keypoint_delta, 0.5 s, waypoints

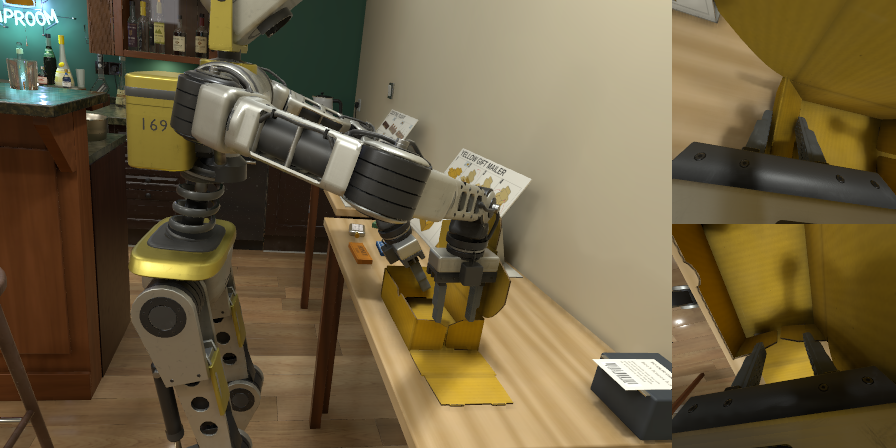R 257 404 766, 3 100 0, 98 -3 18, 53. L 235 432 958, 55 84 4, 16 -5 -99, 33. Base. Camera 480, 3 32 95, 99 -11 0

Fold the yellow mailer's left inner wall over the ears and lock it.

R498515499498498499489503498 L497520505503497527510492491 B500500500
